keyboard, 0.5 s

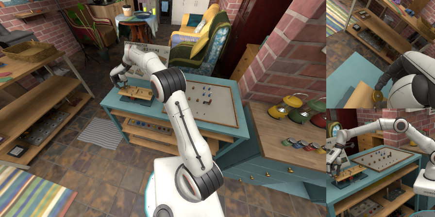R -313 552 653, 1 100 -1, -98 1 22, 8, tips 12 47 177, 28 89 178, 10 63 99, -14 59 88, -31 57 80. Base. Head -6 51. Camera 645, 0 78 62, 100 0 0

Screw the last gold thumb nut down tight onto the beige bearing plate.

> z9 thumb 1 -14 1 index -4 14 2
